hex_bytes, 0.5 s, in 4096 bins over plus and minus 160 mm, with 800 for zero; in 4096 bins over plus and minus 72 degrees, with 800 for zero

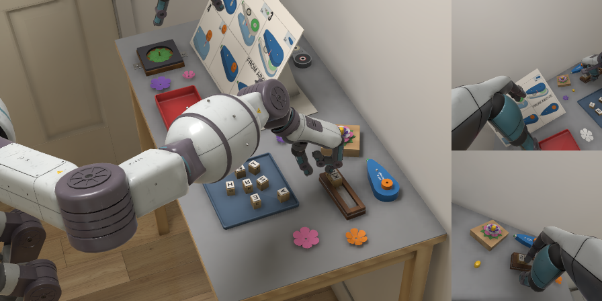R 130 1197 1167, 1 100 1, 100 -1 3, 11, tips 21 36 153, 23 81 155, 9 53 91. L -143 942 1427, 0 100 0, -93 0 -38, 119, tips 21 14 152, 30 -130 154, 6 -130 154. Camera 2117, -4 70 72, 100 6 0

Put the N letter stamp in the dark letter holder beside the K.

82434F81780D7FEC61E7280080080080080080080480980F800800800800800800000800800800800800800800800800
